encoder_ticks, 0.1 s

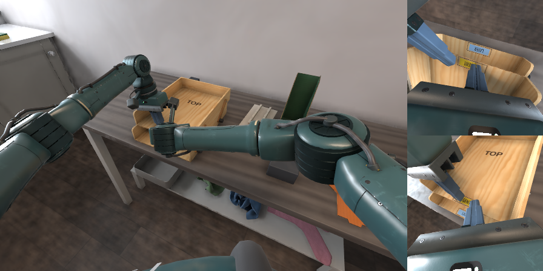R joints 84 -17 -109 64 -146 57 88, 559 217 88, 77 27 -58, 35 -94 2, 0. L joints 69 32 -54 55 76 -98 3, 585 269 80, -7 -23 -97, 24 94 -24, 0. Torso joints 344. Base. Head 12 42. Camera 111 17 498, 73 15 -67, 21 -98 0
3001,1853,811,2775,382,2702,3047,0,2828,2413,1428,2675,2908,935,2079,0,344,0,0,2048,2183,2525

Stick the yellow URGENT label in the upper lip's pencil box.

2980,1815,809,2693,388,2668,3021,0,2828,2413,1428,2675,2908,935,2079,1,344,0,0,2048,2183,2525
